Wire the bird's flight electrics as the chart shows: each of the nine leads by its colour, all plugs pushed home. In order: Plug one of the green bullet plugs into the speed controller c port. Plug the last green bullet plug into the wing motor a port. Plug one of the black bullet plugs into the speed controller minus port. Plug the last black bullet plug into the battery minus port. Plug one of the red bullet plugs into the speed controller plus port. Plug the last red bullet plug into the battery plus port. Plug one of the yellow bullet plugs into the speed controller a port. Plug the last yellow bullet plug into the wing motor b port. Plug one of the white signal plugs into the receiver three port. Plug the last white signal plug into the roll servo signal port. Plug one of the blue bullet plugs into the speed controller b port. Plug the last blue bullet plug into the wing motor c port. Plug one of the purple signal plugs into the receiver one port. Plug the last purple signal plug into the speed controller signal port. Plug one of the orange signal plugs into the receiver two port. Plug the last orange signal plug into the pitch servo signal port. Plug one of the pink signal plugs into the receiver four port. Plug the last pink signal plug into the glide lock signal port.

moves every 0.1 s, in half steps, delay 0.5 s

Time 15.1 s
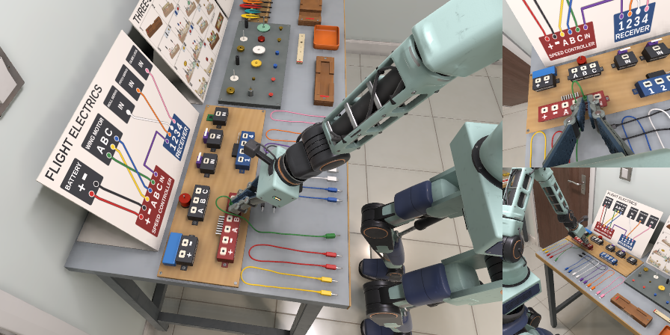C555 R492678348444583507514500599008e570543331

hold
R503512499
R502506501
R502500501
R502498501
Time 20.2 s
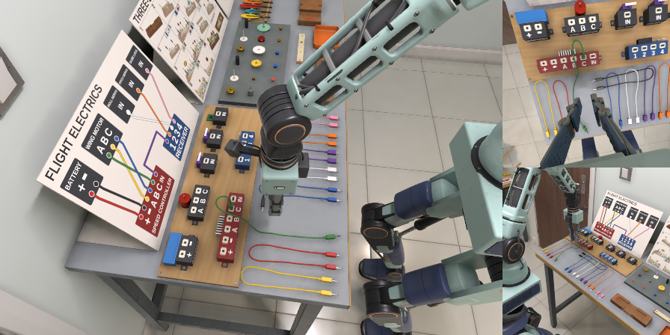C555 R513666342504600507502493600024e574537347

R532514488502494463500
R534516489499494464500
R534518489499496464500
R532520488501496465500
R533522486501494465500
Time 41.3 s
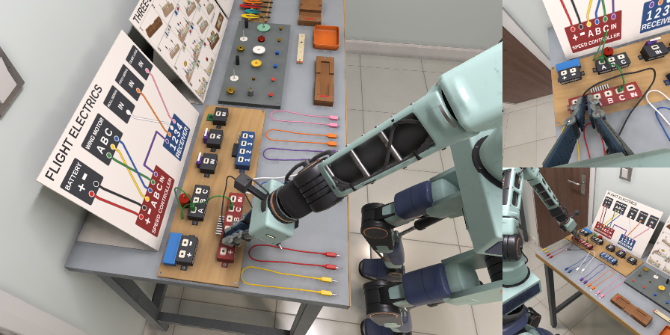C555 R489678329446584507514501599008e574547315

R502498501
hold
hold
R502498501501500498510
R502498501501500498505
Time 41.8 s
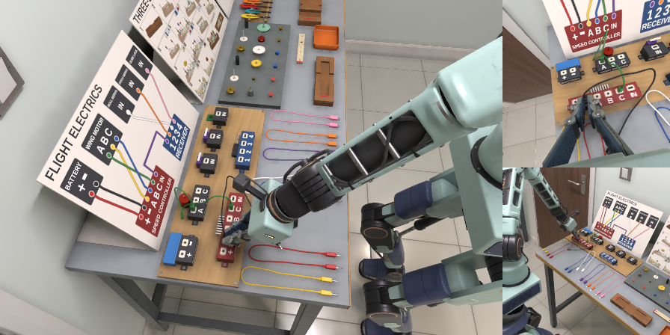C555 R489678329447585507514500599008e574546316

R502498501500500500500
R500500500
hold
R498502499
R500498500
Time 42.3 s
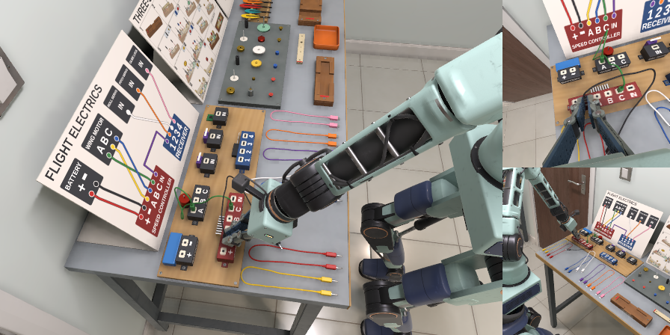C555 R489678329448585507514500599011e574546317

R504490500
R507480499
R508470497
R509466500498502495511
R511468501492508488500
R509472504485512480500
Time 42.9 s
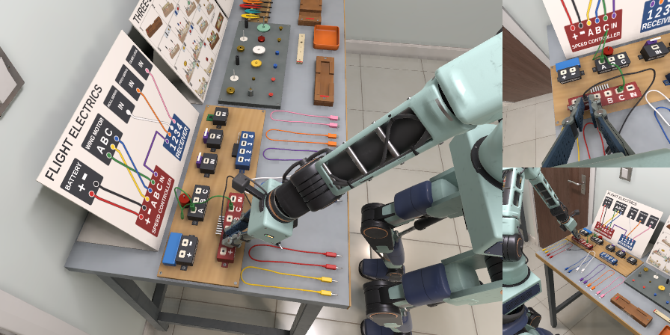C555 R489678329448585507514500599013e574546317

R511478505480514476500
R513482506479516473500
R514488504479516473500
R515492505478514472500e479508579
R517496506478516470500e478512571
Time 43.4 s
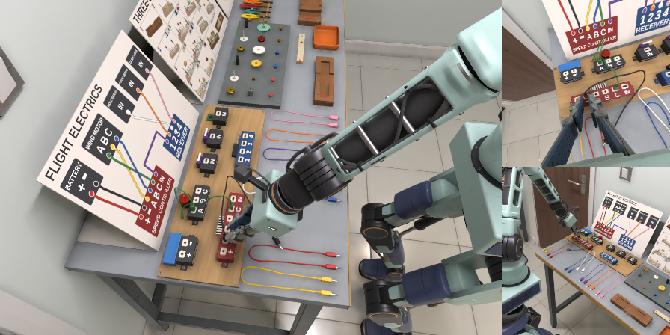C555 R492670329452587507517502599019e578539325

R516498508478516470500e478518558
R518502504478516472500
R517504506478516472500
R518506508478516472500
R518508508478516472500
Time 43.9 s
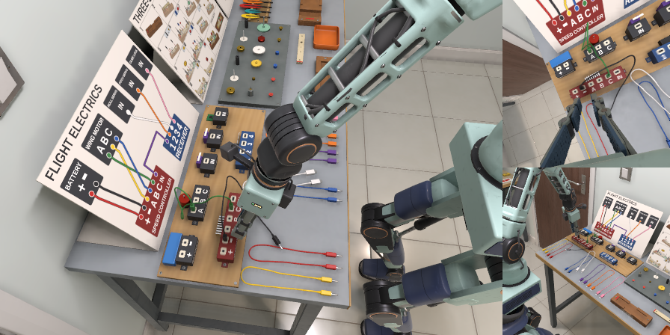C555 R496666330475597496532513594024e574537349

R516508508479516473500
R517510506480516471500
R516512508479516473500
R516514508479516473500
R516516508479516473500
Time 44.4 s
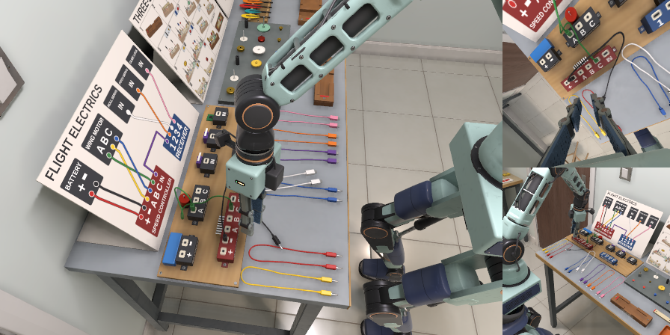C555 R501666332499598478551519584024e568542362

R515518507479516473500
R515518507480516471500
R513520506480516471500
R513522506479516473500
R510524507479516473500
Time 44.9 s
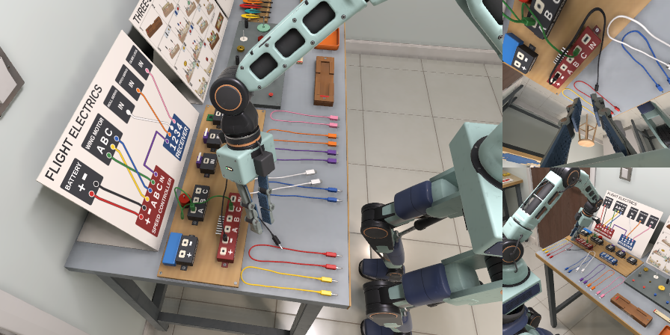C555 R505669334519589458568519571024e560552372

R508524506479516473500
R507526503482514476500
R507528503485512480500
R504522502490510484500
R502512501
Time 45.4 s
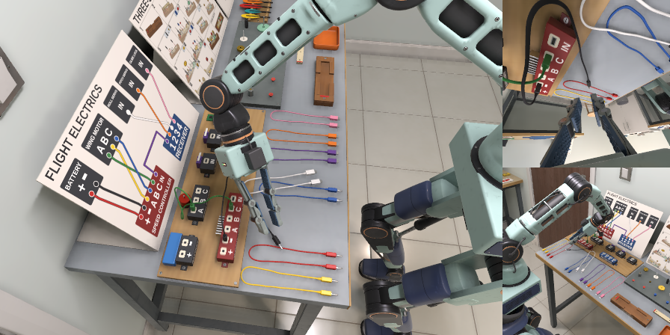C555 R509674336533572439582510557024e553567381

hold
hold
hold
R501510494499494502495
R503518488499488502500
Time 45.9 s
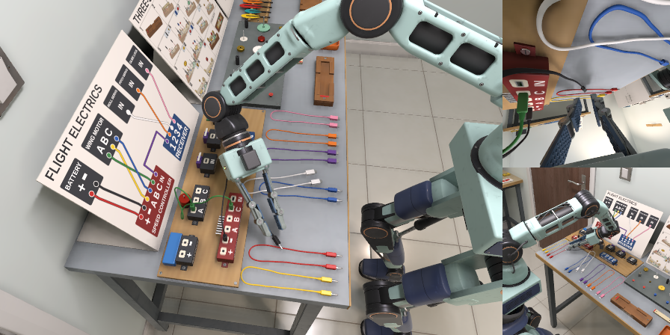C555 R511681337538554425589500545024e549584388

R502522490500490500500
R502518496
R501514498
R501512498
R501508498
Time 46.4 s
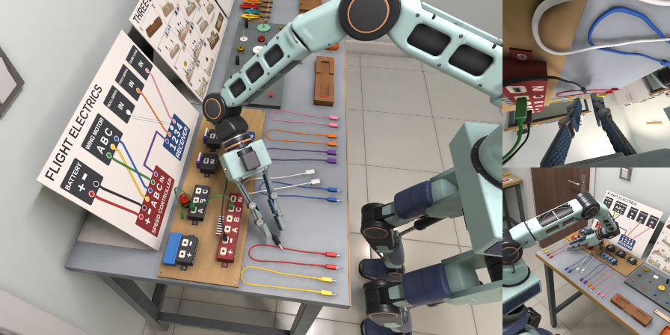C555 R511682337539553425589500546023e548585388

hold
hold
R500498500500500500481
hold
R500500500
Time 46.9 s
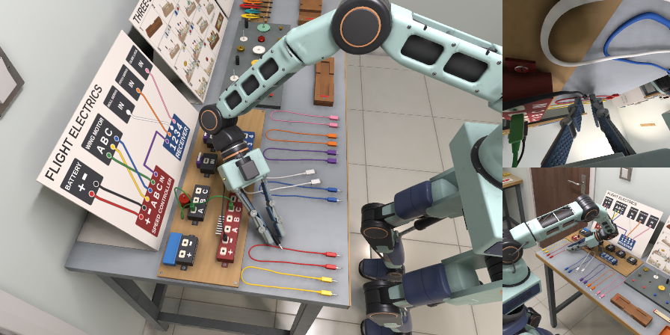C555 R511686335542553427587500550019e546590386

hold
hold
hold
R498474499504496506500
R496448498509492513500
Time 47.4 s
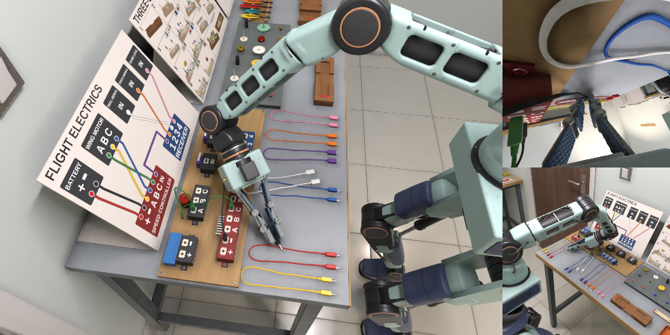C555 R511686335542553427587500550011e546590386

R495436497514488522500
R493438497517486525500
R487440499517486525500
R484440501519486526500
R479444503520484524500
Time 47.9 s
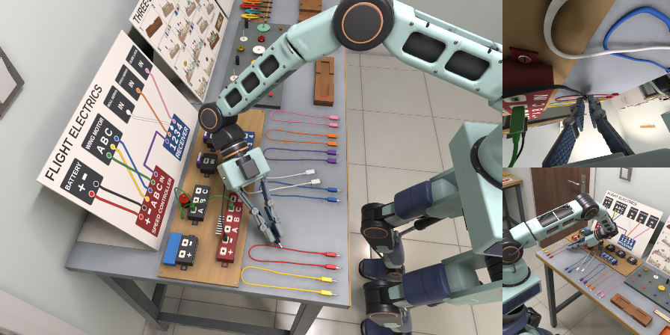C555 R511683335542556428586502552011e547587386

R474450503518484524500
R468456503517486525500
R464462506518486528500
R462466507518486528500
R461474508519486526500
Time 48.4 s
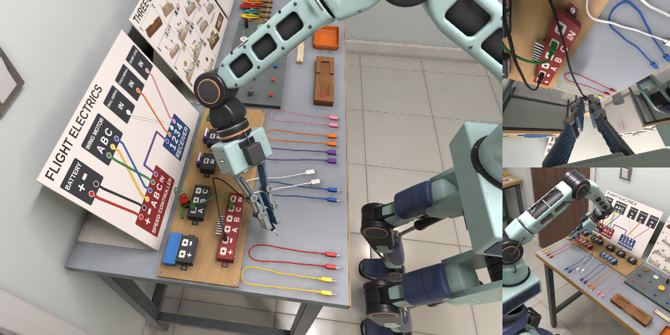C555 R508666335534576444577512563011e554563378

R459480508519486526500
R457484507518486528500
R456488504518486528500
R456492504519488526500
R455496501521486527500
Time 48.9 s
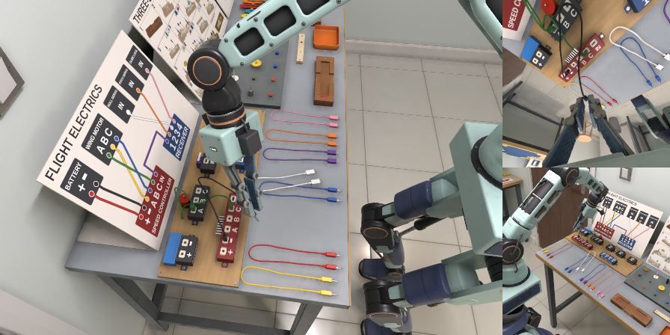C555 R499655336519591462563518576011e561550370

R456496500520486529500
R458500496518486528500
R456502495518486528500
R458508491519486526500
R460512486521486527500
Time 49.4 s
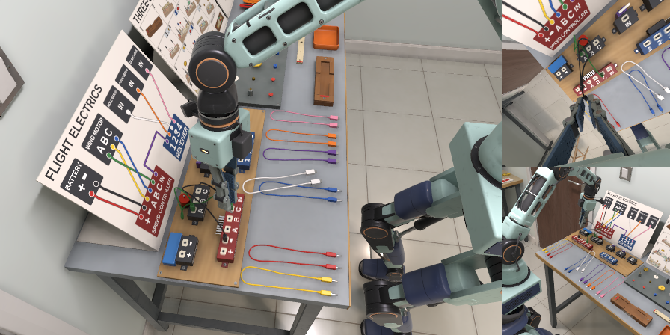C555 R487652338499598480547518586011e565545363

R465518481520486529500
R468524479518486528500
R475534478518486528500
R483544475517488525500
R493554477514490522500
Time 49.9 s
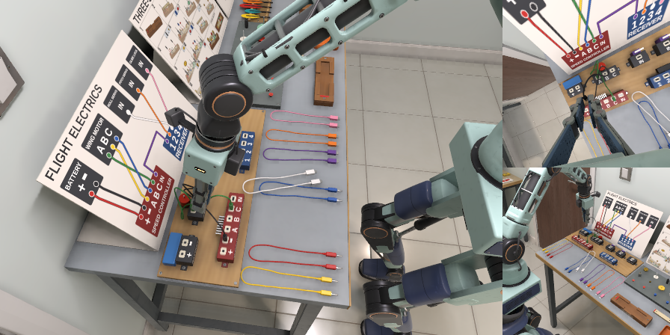C555 R475653336475597495531512594011e567542355

R497558483510492516500
R500552491
R502542496
R503526499
hold
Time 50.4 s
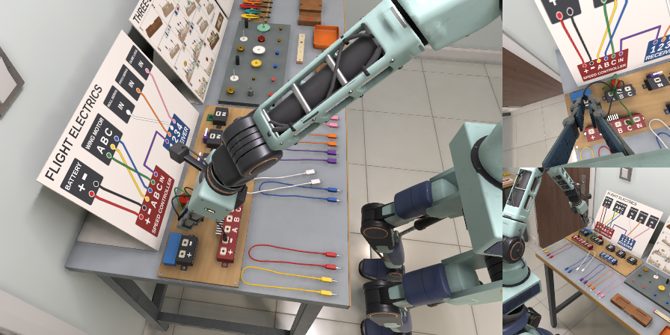C555 R468662330452587506516503599011e567543340

R500500500502500501500
hold
hold
hold
hold
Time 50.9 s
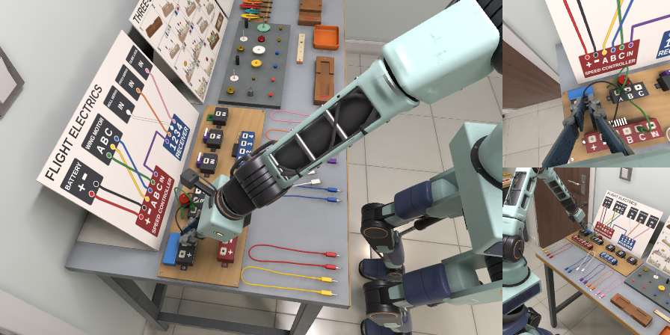C555 R468673328447585507514500599011e565549328

hold
R498500499
R497502497
R499504497
R498504499
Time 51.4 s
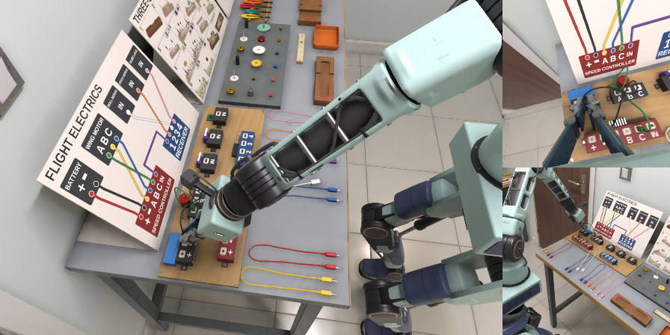C555 R468673328447584508514499599008e565550327

R500506500
R500508500
R500510500
R500510500
R500510500
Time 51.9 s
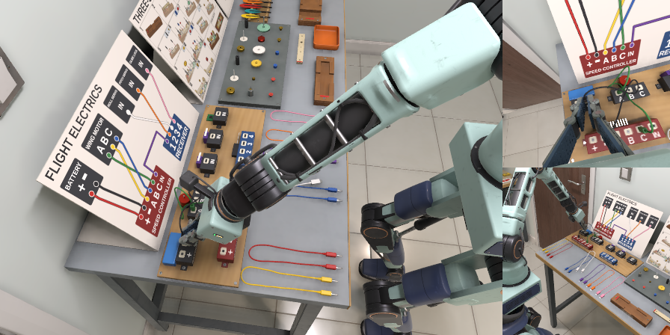C555 R467673327447584508514499599008e565550326

R503514499
R503516499
R503518499
R503518499
R503520499
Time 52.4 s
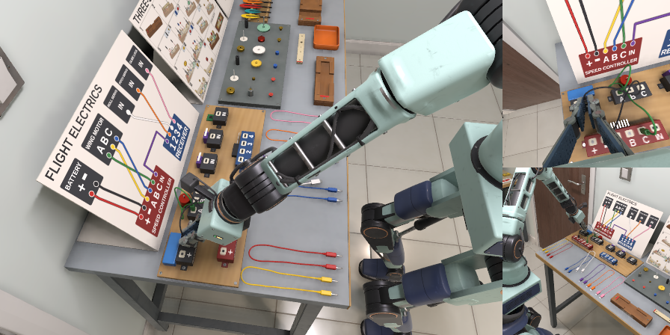C555 R467675328446584508514500599008e564551325

R503524499
R503526499
hold
hold
hold
